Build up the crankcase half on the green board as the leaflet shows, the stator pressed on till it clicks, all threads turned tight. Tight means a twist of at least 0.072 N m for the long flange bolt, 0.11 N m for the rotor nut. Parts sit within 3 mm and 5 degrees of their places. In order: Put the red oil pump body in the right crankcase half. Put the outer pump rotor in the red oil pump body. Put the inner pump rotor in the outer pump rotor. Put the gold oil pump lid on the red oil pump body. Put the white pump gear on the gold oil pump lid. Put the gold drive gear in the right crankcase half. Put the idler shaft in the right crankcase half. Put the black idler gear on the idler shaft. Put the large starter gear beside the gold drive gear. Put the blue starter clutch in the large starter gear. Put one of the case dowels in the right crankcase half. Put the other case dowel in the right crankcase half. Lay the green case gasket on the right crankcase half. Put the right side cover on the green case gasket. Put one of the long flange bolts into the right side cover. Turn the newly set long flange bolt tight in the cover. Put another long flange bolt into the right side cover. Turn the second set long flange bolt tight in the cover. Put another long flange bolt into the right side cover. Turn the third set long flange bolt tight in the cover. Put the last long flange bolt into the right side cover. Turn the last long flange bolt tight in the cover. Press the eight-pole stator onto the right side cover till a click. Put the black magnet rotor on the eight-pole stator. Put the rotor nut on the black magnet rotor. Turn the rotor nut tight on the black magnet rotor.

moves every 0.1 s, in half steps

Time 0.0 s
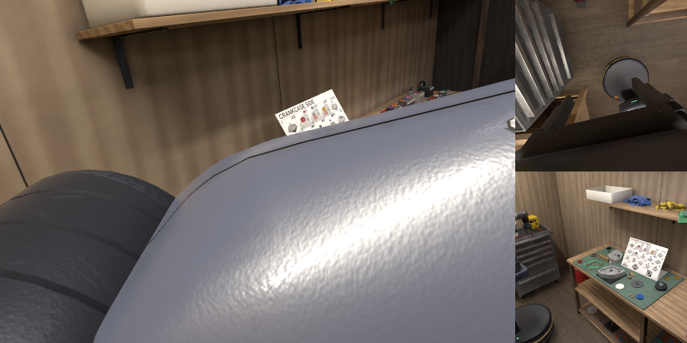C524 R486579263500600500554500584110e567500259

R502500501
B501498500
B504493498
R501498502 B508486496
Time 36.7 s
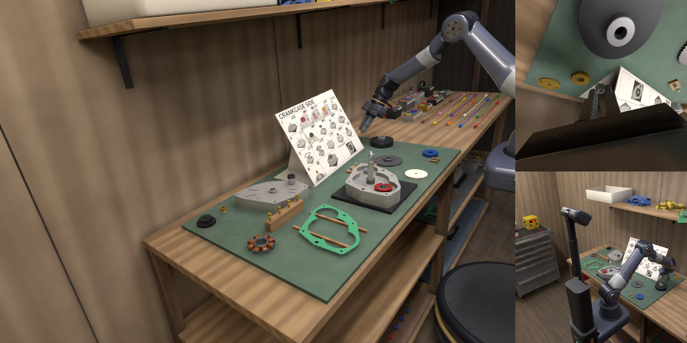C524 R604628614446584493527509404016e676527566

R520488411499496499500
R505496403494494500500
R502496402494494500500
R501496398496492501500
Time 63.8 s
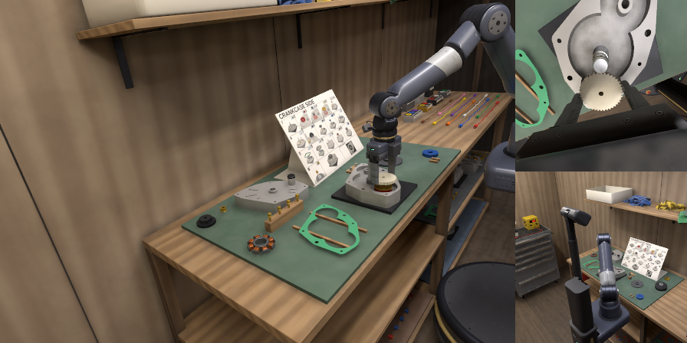C524 R583627486500600499580501560074e653523501

hold
hold
R501504501501494501500
R501512501501490501500
R503514503500492500500
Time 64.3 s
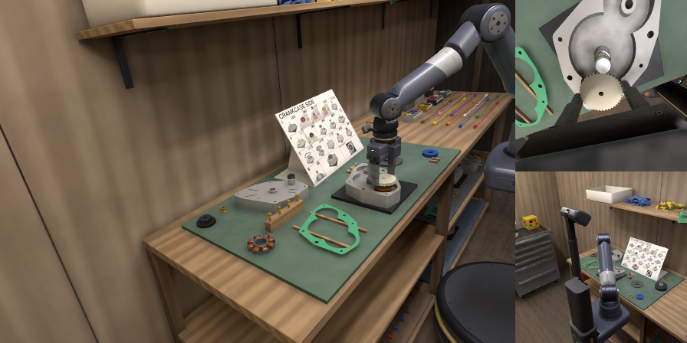C524 R583628486499600500577501563074e653524500

R503514503
R503514500
R503512500
R501508501
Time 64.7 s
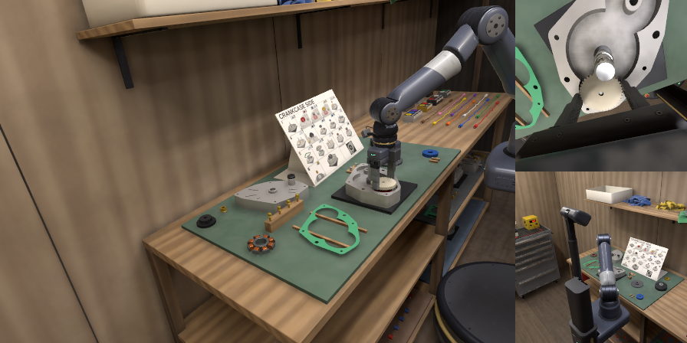C524 R583631486499600500577501564074e652525500

hold
hold
R501498501500500500510
R501498501500500500508
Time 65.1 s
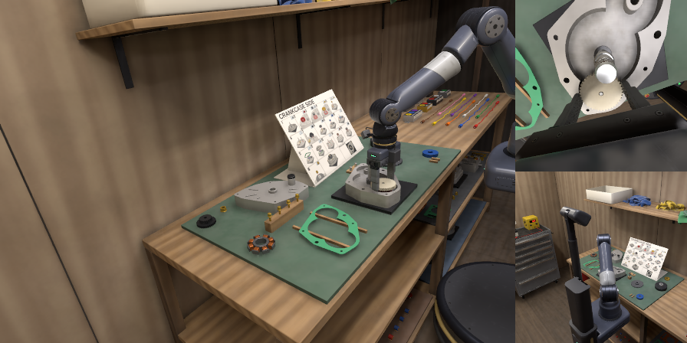C524 R583632486500600500577501564074e651525500

hold
hold
R503486500
R503462500
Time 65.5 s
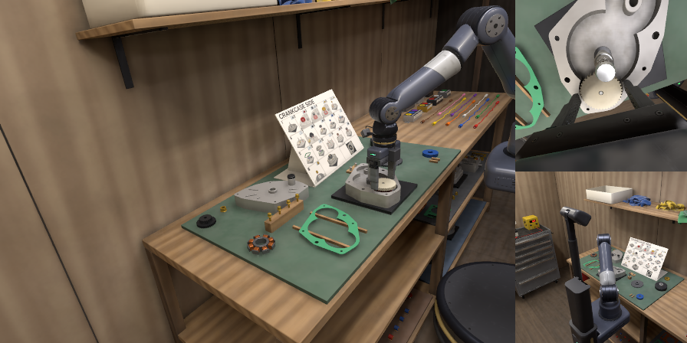C524 R583630486500600500577501564082e652525500

R504440502500502500500
R508428506
R512424511499504501500
R517424517497506503500
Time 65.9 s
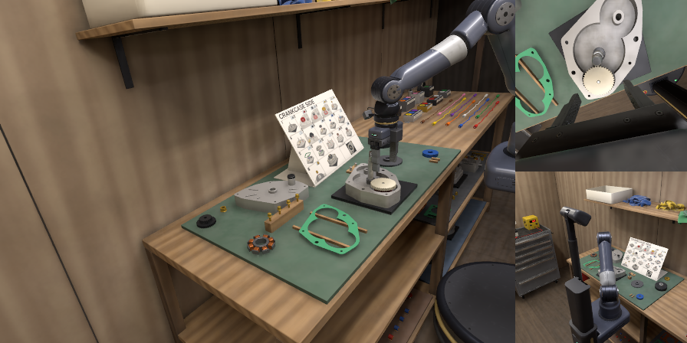C524 R585614488499600499578502562082e658519502

R523426523497508503486
R527432527499510501500
R533430535497514503500
R545422545494518502500
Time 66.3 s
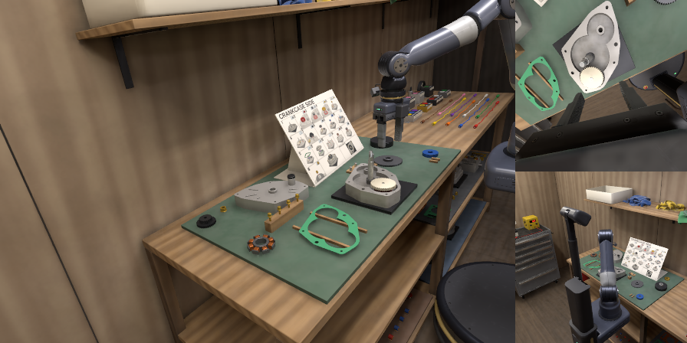C524 R590601493497600497583504556068e669511506

R556418557494520502500
R564420563493524504500
R568424568493526504500
R573426574491528505500
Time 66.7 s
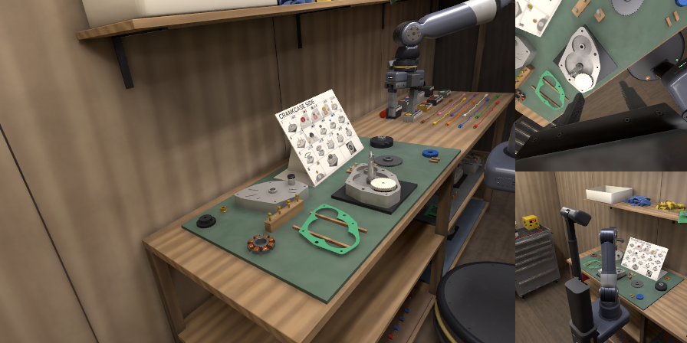C524 R605581509492599492592511538068e688502512

R570434579490528504500
R567438585489530502500
R558444593489532502500
R549450604489532502500
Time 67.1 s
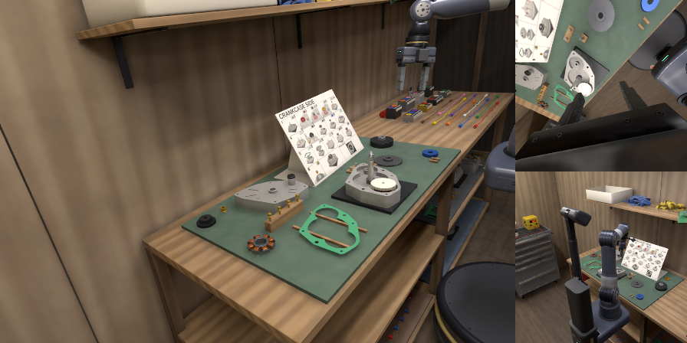C524 R619568528486598485598516514068e706498515

R536464610487532501500
R520474619486534502500
R504486625486534502500
R490498624486532499500
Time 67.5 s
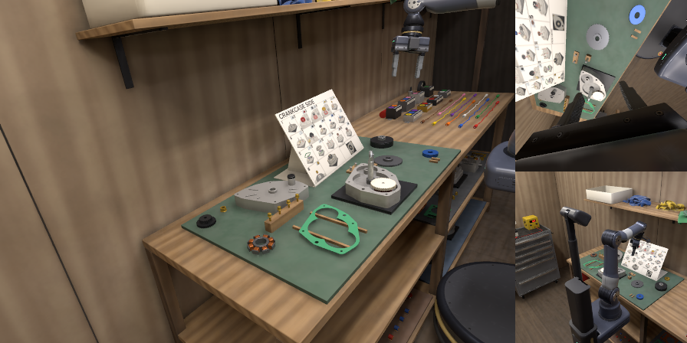C524 R622563554480596478598517487068e705498519

R478510621486530499500
R467518620486530499500
R465520606489526499500
R468522584492518499500
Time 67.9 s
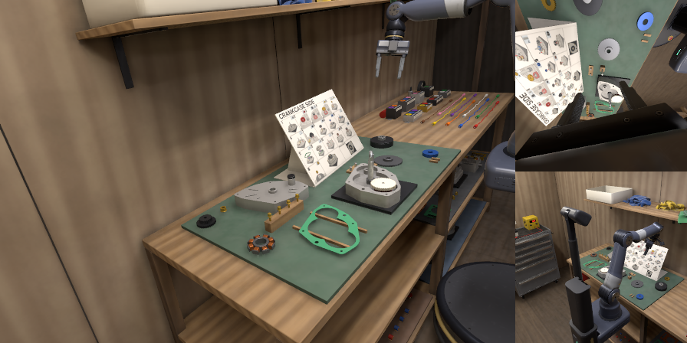C524 R615567578476593473593514466068e691504535

R470520569494514500500
R471522563494514500500
R464530572492516499500
R456544587490520501500
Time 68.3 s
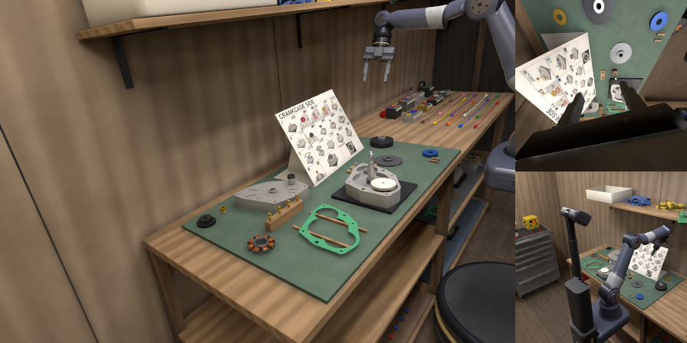C524 R607573594474592470589510455068e681512549

R455558594489520499500
R458570591489520499500
R464572577492518499500
R471566561493514501500
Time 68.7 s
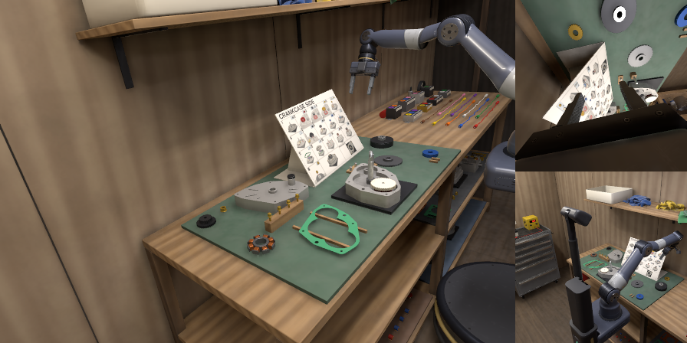C524 R598588613470589466581505442068e670531567

R479560545494510500500
R484556536497508500500
R487554528497506500500
R489554523497504500500
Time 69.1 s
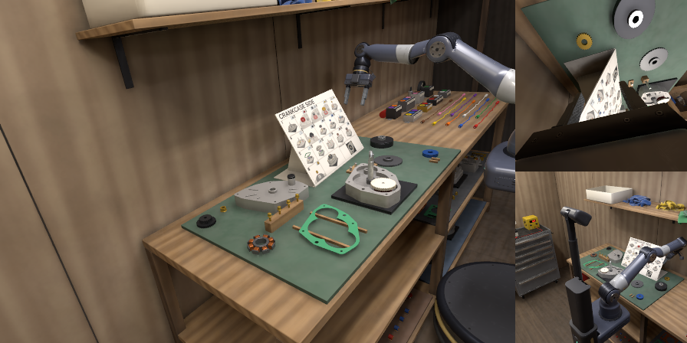C524 R594599620469589465578503438068e666545575

R492556521497504500500
R492556518497504500500
R495556515499504501500
R495558512500504500500
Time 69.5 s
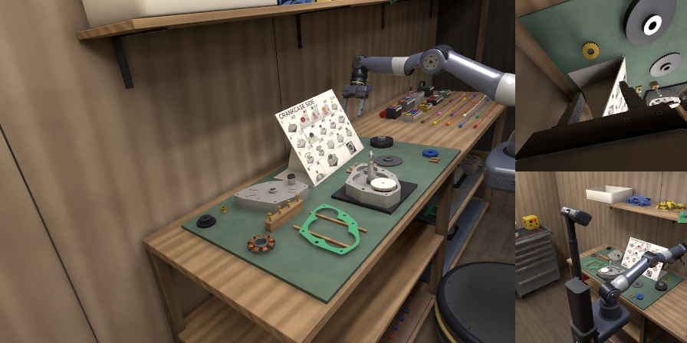C524 R592612624468588464577501436068e663556579

R496560511
R497560508500502500500
R500560506
R500560503
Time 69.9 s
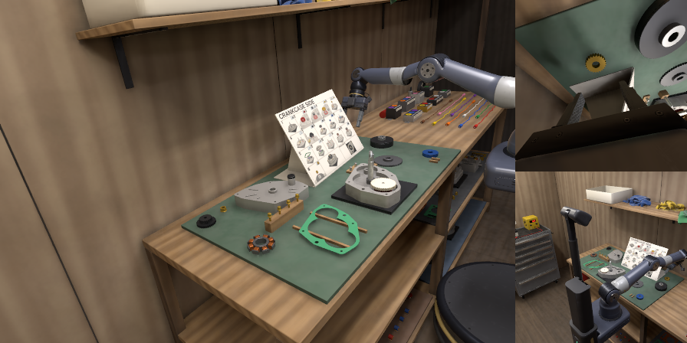C524 R591627627468588464576501435068e662564582

R500558500
R500550500
R501534499
hold
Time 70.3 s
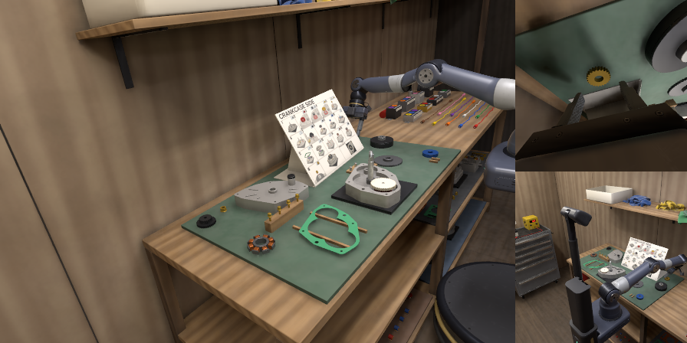C524 R591637627468588464576501435068e661569583

hold
hold
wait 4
R500518497
R500538497
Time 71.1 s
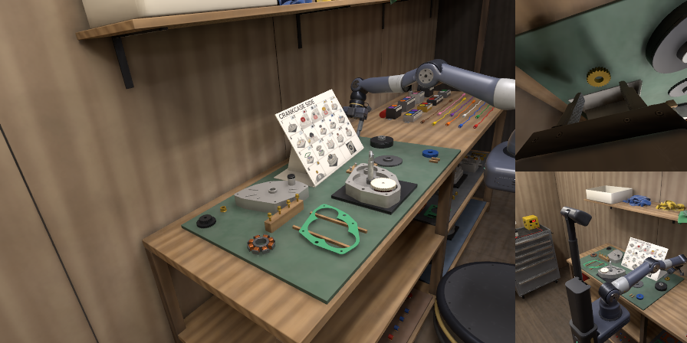C524 R591638627468588465576501434068e661569583

R500540497
R501526499499502501500
R501514499
R503504500500500500500
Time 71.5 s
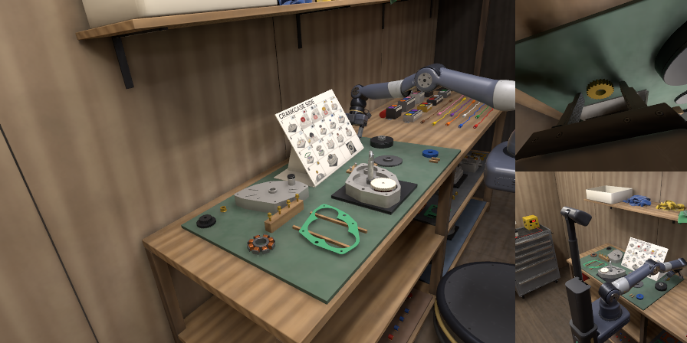C524 R591645627467587464575501434068e661573583

R501498499
R501498499500500500474
hold
hold
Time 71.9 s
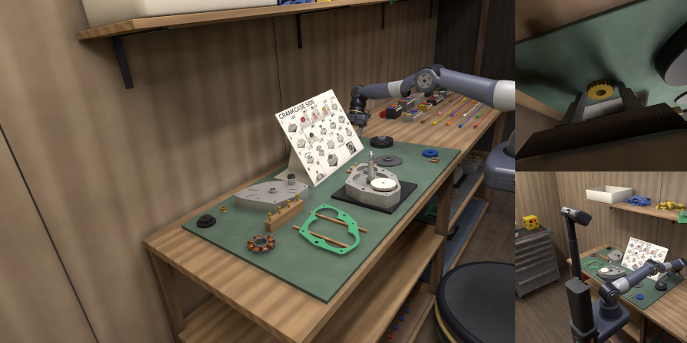C524 R591645627468588464575501434056e661573583

hold
hold
hold
R501498499500500500494
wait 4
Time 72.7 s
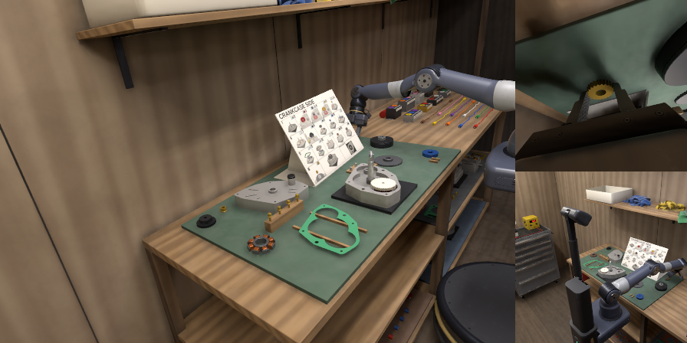C524 R591645627468588464575500434046e661574583

R512480489
R524464476501502499500
R541450459500504497500
R553448445499504496500
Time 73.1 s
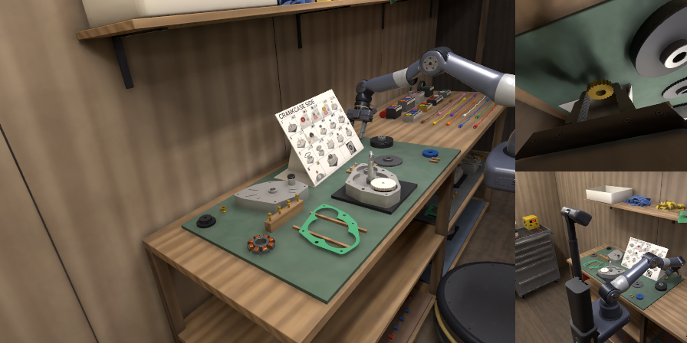C524 R595639621468588465574500433046e663558580

R557446441499504496500
R552450435499502496500
R533452425499494496500
R511452416500488497500
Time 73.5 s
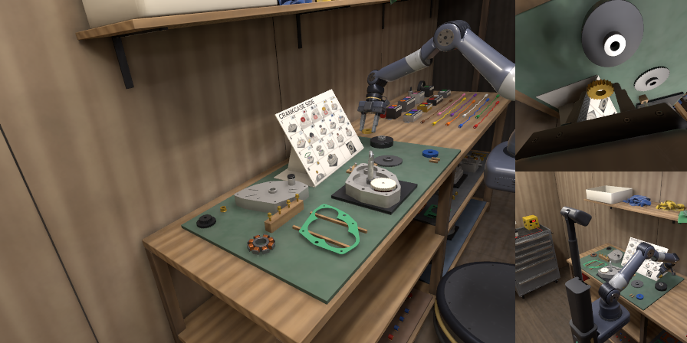C524 R606627605471589465574498433046e670536570

R492456416501482499500
R483458414501480499500
R480462414501480499500
R478460412500478500500
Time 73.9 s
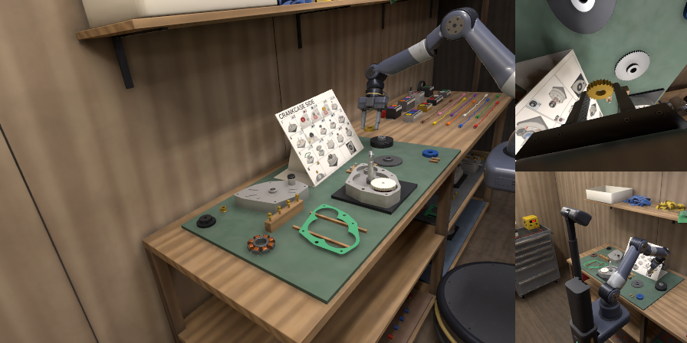C524 R603619588476590463582498443046e669526559

R480460414500478500500
R480462414500480500500
R478464412500480500500
R478468412500480500500
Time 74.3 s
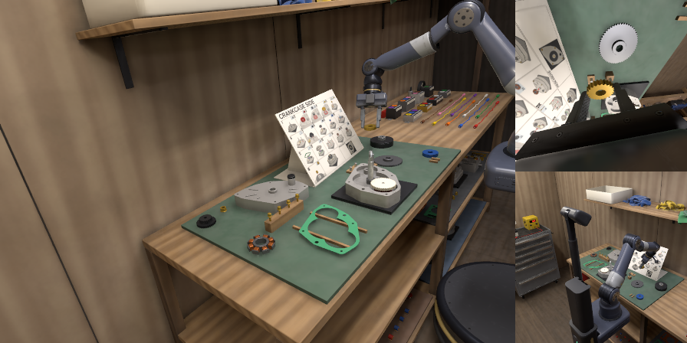C524 R598611569483590460590498457046e668520548

R478472412500478500500
R478476412499478501500
R481482421499482501500
R483484430499484501500
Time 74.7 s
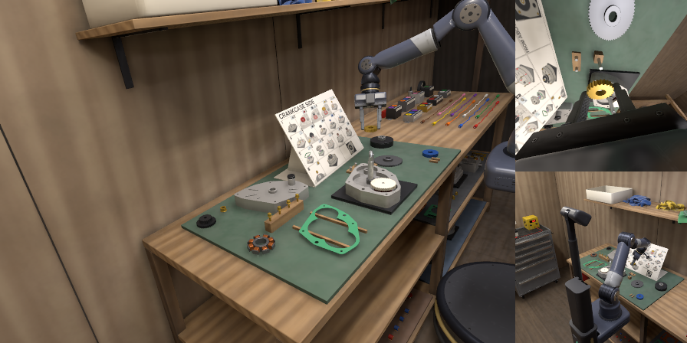C524 R592606548490590457596498473046e666517540

R484486437499486501500
R484488437499486501500
R485490438499486501500
R485492438499486501500
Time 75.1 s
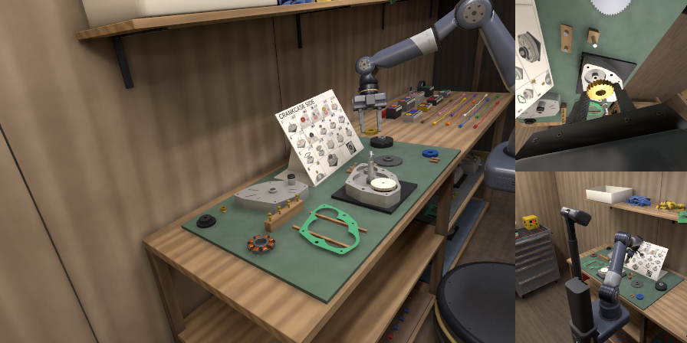C524 R588604534494589456599499484046e664517534

R484492440499486501500
R484494437499486501500
R484494437499486501500
R484496437497486500500
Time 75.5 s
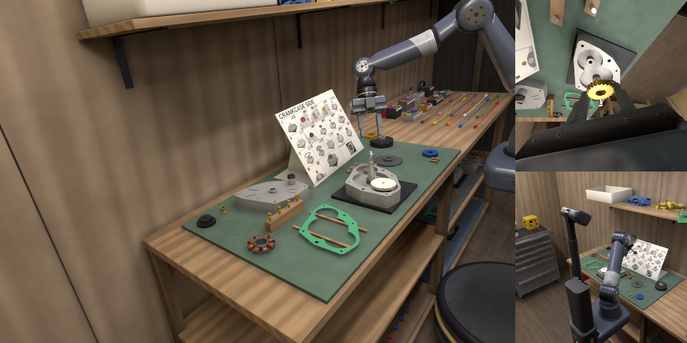C524 R585603522498589455600499494046e660518528

R484498440496486501500
R484498440497486503500
R484496437497486503500
R485498441499486501500
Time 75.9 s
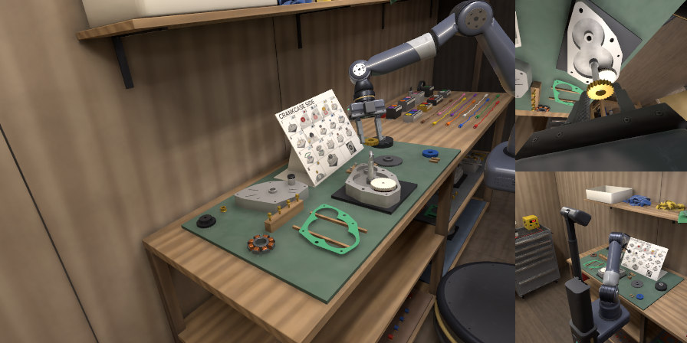C524 R580603506503588453600500506046e656520523

R487498450499488501500
R491498460499492501500
R496498477499496501500
hold
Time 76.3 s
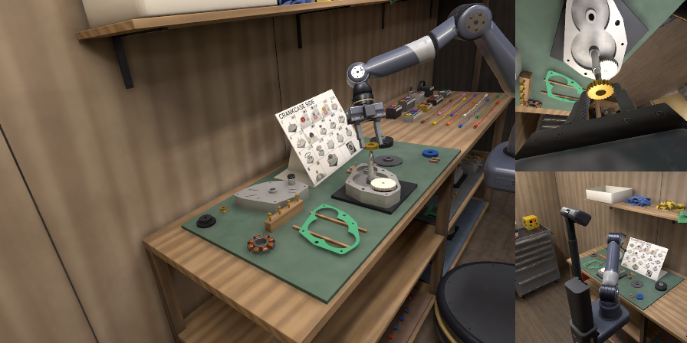C524 R578603499505588452599501511046e653523519

hold
hold
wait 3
R504496502
hold
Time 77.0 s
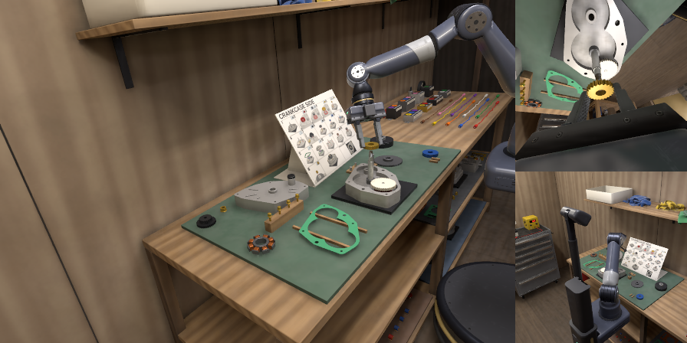C524 R578603499505588452599501511046e654522519

hold
hold
R503508500500492500500
R503520500500484500500
R501536501
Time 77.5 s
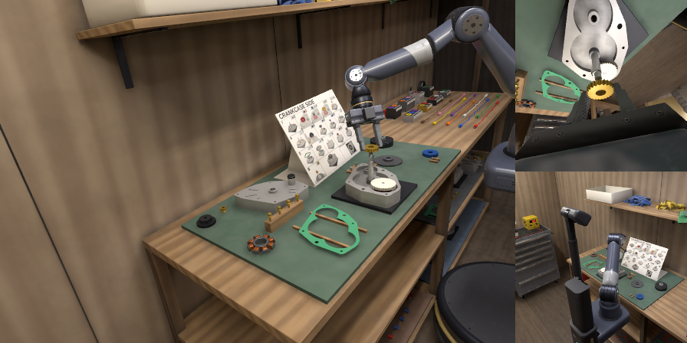C524 R578606499508588453598501518046e652524519

R501544501
R504538502
R503528500
R503520500
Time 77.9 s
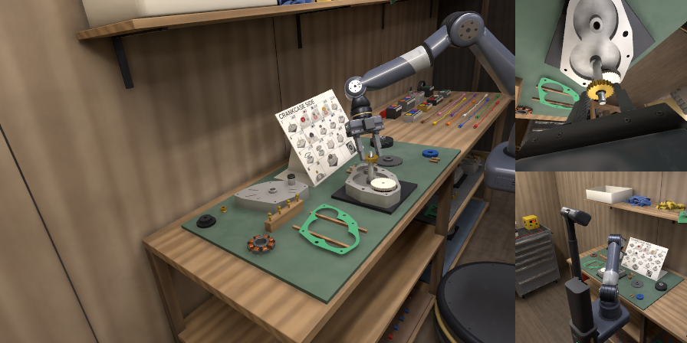C524 R578614500508588453598501518046e649527520

R503516500
R503508500
hold
hold
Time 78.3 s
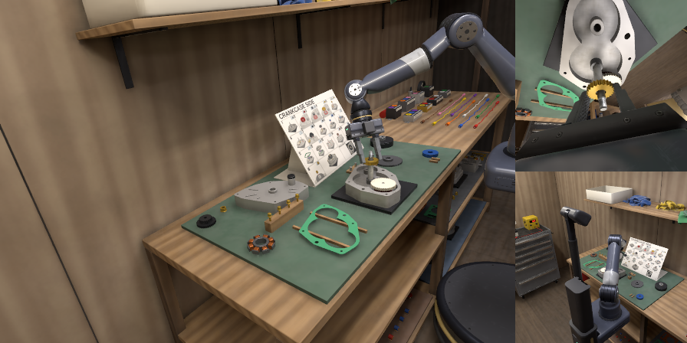C524 R578617500508588453598501518046e648528520

R503520500
R503542500500498500500
R503552500
R503550500
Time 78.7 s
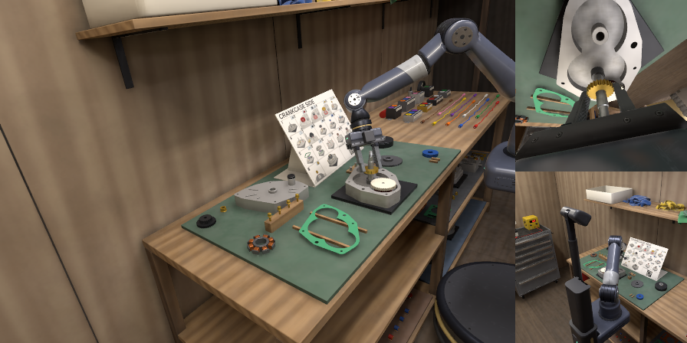C524 R578626500509588453598500519046e646531520

R503540500
R503526500
R503512500
hold
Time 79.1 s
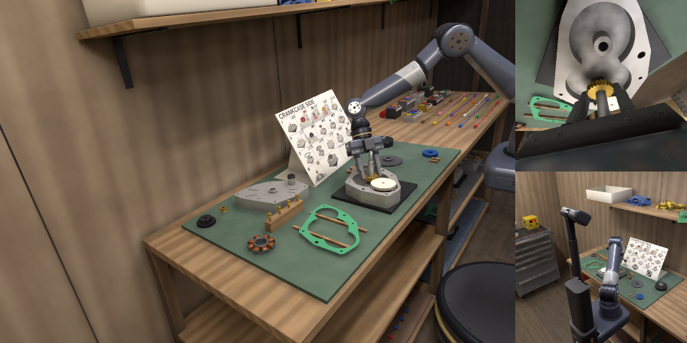C524 R578631500509588453598501519046e643534520

hold
R503500500500500500510
R503500500500500500508
hold
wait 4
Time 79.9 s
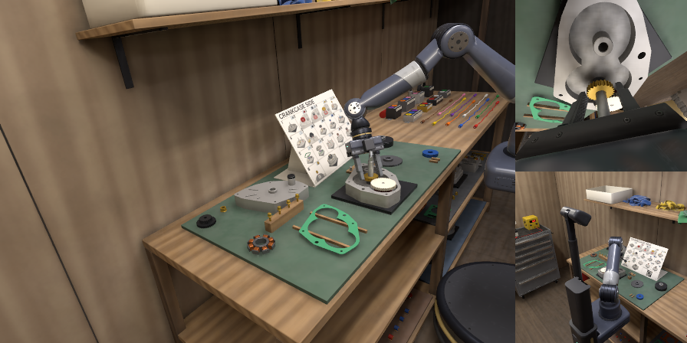C524 R578631500509588453598500519054e643534520

hold
R501482501
R501458501
R503428500
R503400500
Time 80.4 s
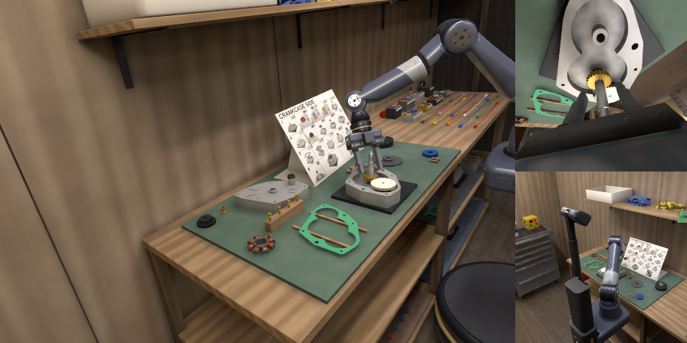C524 R578623500509588453598500519054e646530520

R506396510503498503476
R512412532508492506500
R523452562516486510500
R534506596528478513500
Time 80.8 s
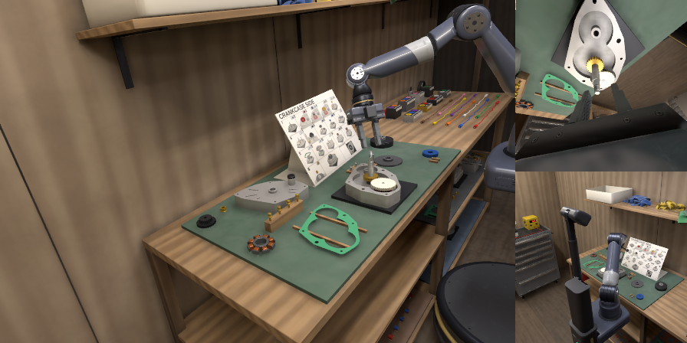C524 R580606504507590457597503523039e654522521

R541538616536472516500
R544544622537470515500
R542542617536472514500
R537542609533474511500
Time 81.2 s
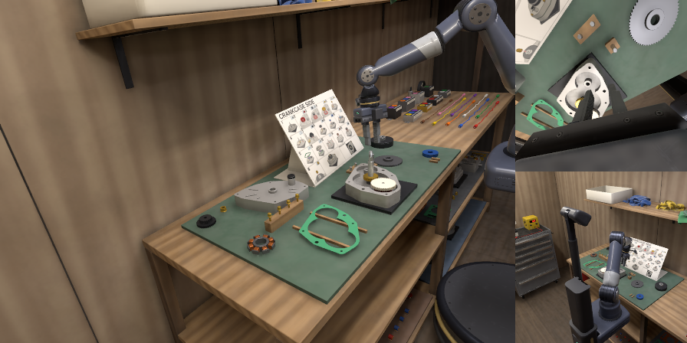C524 R588613529503598483590505543030e661517525

R529538581527478506500
R518538548517486504500
R509530522
R505514509503498500500
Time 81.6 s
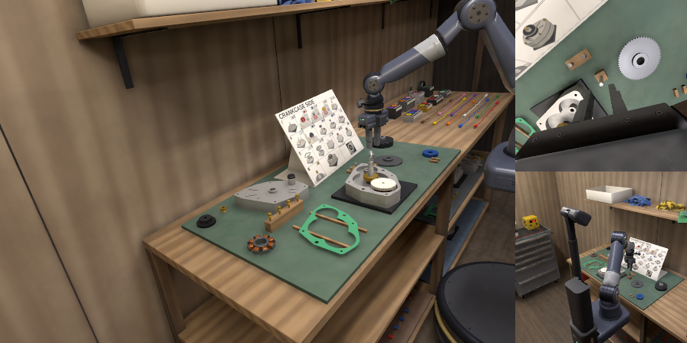C524 R593622544500600499583501555030e661517527

hold
hold
R501498499
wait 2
R501498499
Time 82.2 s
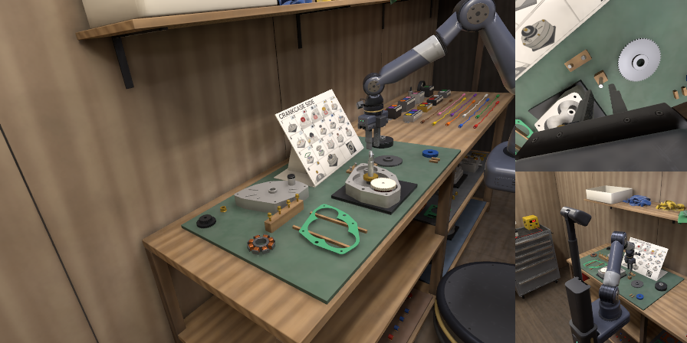C524 R593623545500600500583501556030e661517527

hold
hold
hold
R503514500
R503530500
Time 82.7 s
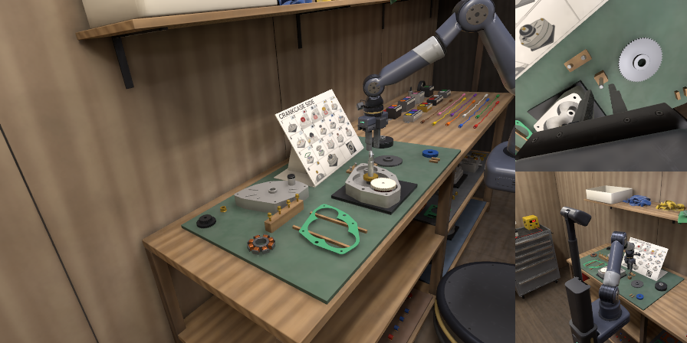C524 R593625545500600500583501556030e660518527

R503534500
R501532501
R503526500
R503520500
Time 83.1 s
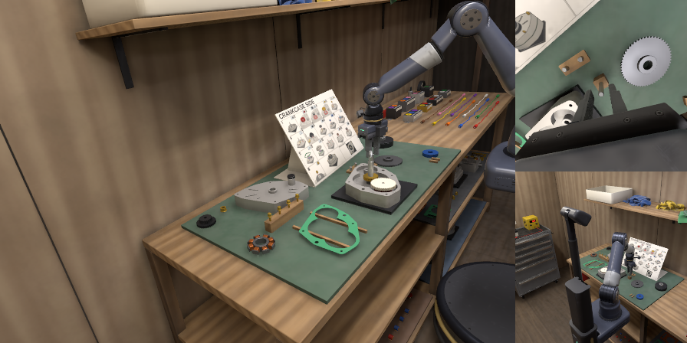C524 R593632545500600500583500556030e657521528

hold
hold
R503498500501500501477
hold
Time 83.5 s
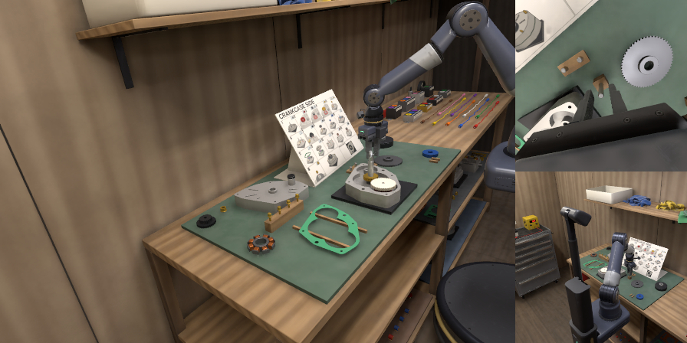C524 R593633545499600500583501556030e657521528

hold
hold
hold
hold
hold
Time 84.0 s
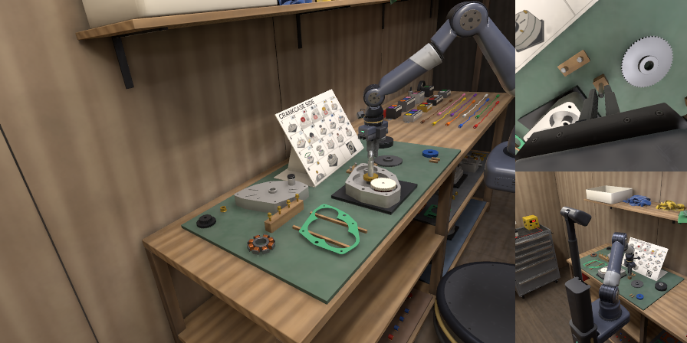C524 R593633545499600500583501556015e657521528

hold
hold
hold
R501476501500500500497
R500454500
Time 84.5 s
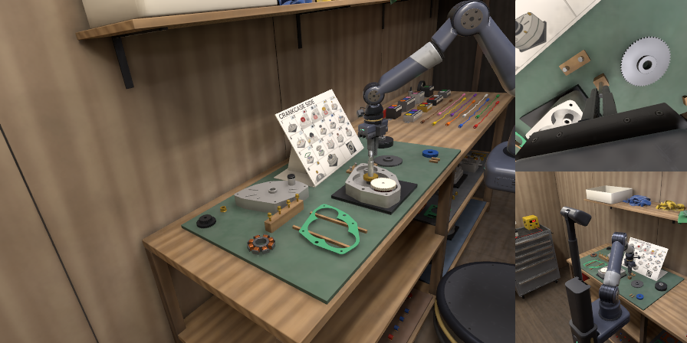C524 R593629545499600500583500556009e657520528

R500442497
R499440493
R493444480500502500500
R482450462
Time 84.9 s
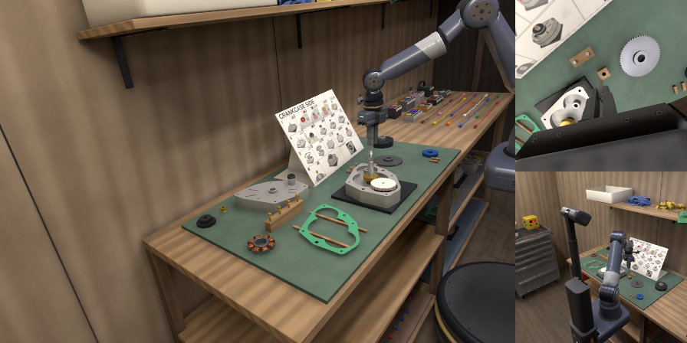C524 R591617541499600500583500555009e662516526

R471466437500502500500
R461474420499502501500
R461486420
R467496430500502500500
